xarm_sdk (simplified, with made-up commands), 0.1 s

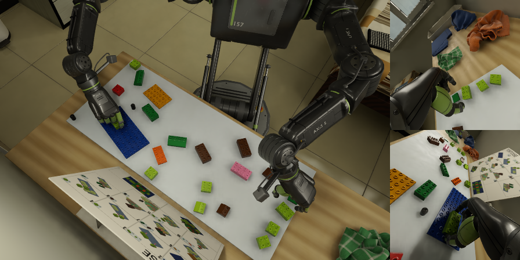R 443 -412 34, 1 0 -100, 63 77 1, 40, tips 15 9 124, 15 85 125, 6 45 62, -10 43 56, -22 42 51. L 635 178 117, -1 0 -100, -38 -93 0, 32, tips 15 -14 124, 15 -79 125, 6 -44 75, -10 -40 66, -22 -39 59. Base. Camera 863 -65 877, -46 -7 -89, -20 98 3
right.set_servo_cartesian([443.1, -412.4, 34.3, 179.6, 0.4, 140.7])
right.set_gripper_position(357)
right.move_thumb(15.2, 9.5, 124.1)
right.move_index(15.4, 84.8, 124.9)
right.move_middle(6.1, 44.8, 62.4)
right.move_ring(-10.3, 43.3, 56.0)
right.move_little(-22.0, 42.1, 51.2)
left.set_servo_cartesian([635.0, 177.5, 116.7, 180.0, 0.4, -22.1])
left.set_gripper_position(283)
left.move_thumb(14.9, -14.4, 124.2)
left.move_index(15.4, -79.1, 125.4)
left.move_middle(6.1, -43.6, 74.7)
left.move_ring(-10.0, -40.2, 65.7)
left.move_little(-21.7, -39.0, 59.3)
base.move(0.0, 0.0, 0.0)

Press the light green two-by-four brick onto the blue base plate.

right.set_servo_cartesian([442.8, -412.1, 34.6, 179.7, 0.5, 140.7])
right.set_gripper_position(420)
right.move_thumb(14.8, 2.0, 124.1)
right.move_index(15.5, 91.8, 124.9)
right.move_middle(6.1, 44.3, 64.9)
right.move_ring(-10.3, 42.4, 57.3)
right.move_little(-21.3, 41.2, 52.8)
left.set_servo_cartesian([634.4, 178.2, 117.2, 179.9, 0.3, -22.1])
left.set_gripper_position(280)
left.move_thumb(15.1, -14.6, 124.4)
left.move_index(15.4, -79.3, 125.4)
left.move_middle(6.1, -43.6, 74.8)
left.move_ring(-10.1, -40.3, 65.6)
left.move_little(-21.5, -39.0, 59.2)
